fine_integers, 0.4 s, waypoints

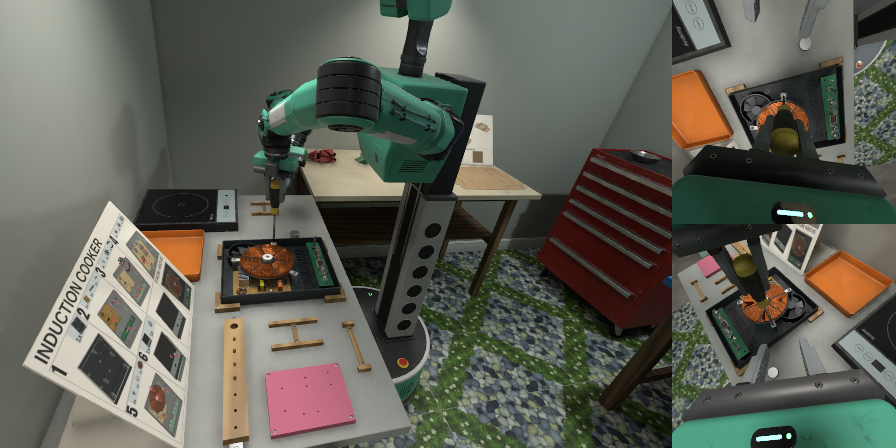R 427 15 198, 34 61 -71, 87 -49 0, 45. L 455 138 207, -1 0 -100, -91 42 1, 29. Base. Camera 561 1035 661, -27 -82 -50, -96 24 12
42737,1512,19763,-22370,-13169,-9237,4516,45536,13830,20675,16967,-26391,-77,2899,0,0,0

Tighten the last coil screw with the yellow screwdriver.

42729,1502,19795,-22369,-13172,-9241,4516,45500,13876,20399,15201,-27438,49,47,62,3,1
